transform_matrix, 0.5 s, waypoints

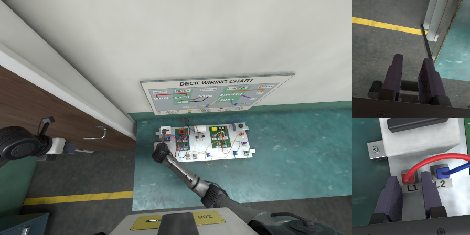R 359 74 53, 53 0 -85, 0 -100 0, 28. L 300 450 337, 0 0 -100, 0 -100 0, 24. Base. Head -4 69. Camera 216 -4 851, 36 -2 -93, -6 -100 0
right matrix: 0.851 -0.002 0.525 0.359 -0.003 -1.000 0.001 0.074 0.525 -0.003 -0.851 0.053; gripper: 0.028
left matrix: 1.000 0.003 0.002 0.300 0.003 -1.000 -0.001 0.450 0.002 0.001 -1.000 0.337; gripper: 0.024
base: 0.000 0.000 0.000
head: -0.063 1.201

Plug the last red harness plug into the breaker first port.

right matrix: 0.848 -0.121 0.516 0.313 -0.105 -0.993 -0.059 0.060 0.520 -0.004 -0.854 0.132
left matrix: 1.000 0.002 0.003 0.300 0.002 -1.000 -0.001 0.450 0.003 0.001 -1.000 0.337
